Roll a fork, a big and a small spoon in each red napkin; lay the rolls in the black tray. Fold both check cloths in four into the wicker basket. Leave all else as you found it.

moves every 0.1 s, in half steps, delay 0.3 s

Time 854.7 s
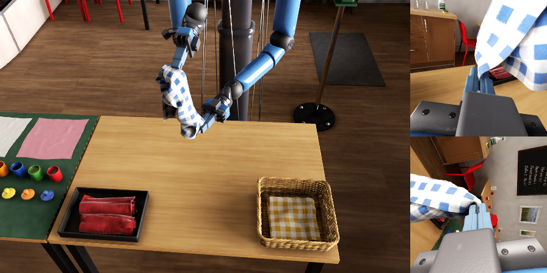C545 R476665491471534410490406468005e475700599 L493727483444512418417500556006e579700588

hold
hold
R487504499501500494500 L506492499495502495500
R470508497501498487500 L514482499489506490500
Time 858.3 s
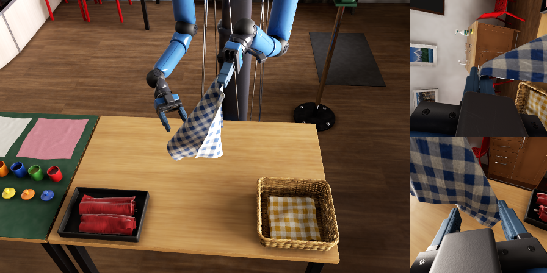C545 R473736497542534416413489452068e477699618 L512668474468530410514595527006e570699577

R512518518500498490500 L496494501502486483500
R512514516500498492504 L498494500503486485500
R509510512501498494500 L498498500502488489500
R506506509501500496500 L498498500502492493500
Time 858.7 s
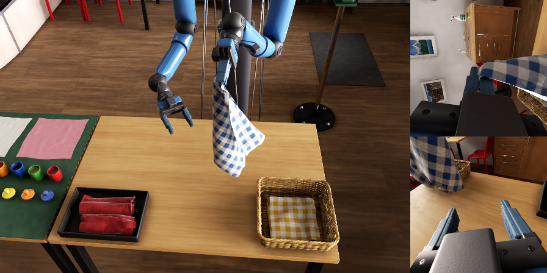C545 R476742501546531417413497451076e478699620 L511666474483534408524592530006e564697572

hold
hold
hold
hold
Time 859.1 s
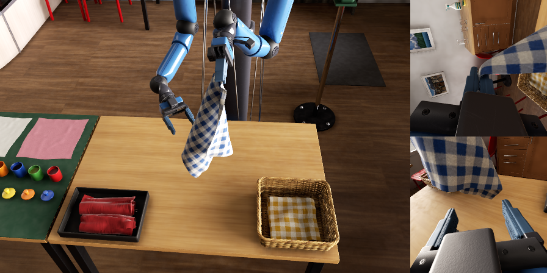C545 R477743503548530417413500450080e478699621 L511666474491536407528590533006e561696570

hold
L498500500
R498500500
hold
